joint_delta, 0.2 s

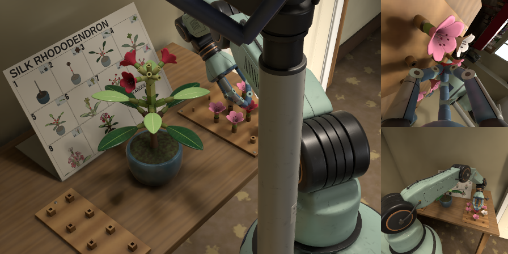R joints 29 73 49 -18 101 158, 371 -321 64, -79 5 -61, -61 4 79, 0, tips 0 -11 146, 5 3 146, -5 3 146. Torso joints 309. Base. Camera -293 659 1016, 49 -56 -66, -75 -66 0

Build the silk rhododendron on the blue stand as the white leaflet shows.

R500486512500502499500t500512494i486492490m515491490
